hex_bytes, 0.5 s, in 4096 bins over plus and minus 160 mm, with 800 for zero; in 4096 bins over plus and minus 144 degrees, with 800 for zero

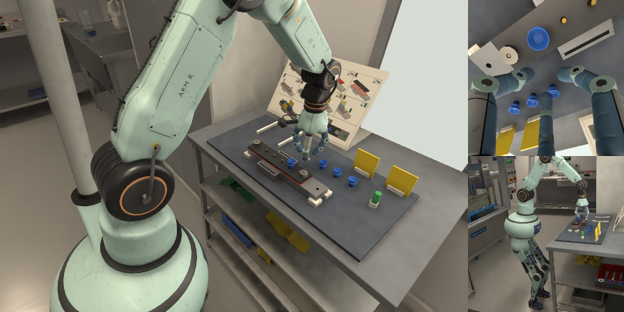R 218 493 644, 2 100 0, 37 -1 93, 34, tips 0 -25 147, 22 12 147, -21 13 147. Base. Camera 597, -1 62 79, 100 2 0

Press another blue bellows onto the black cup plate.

577A4891A80580E800C2F800800800800800800800800800800800800
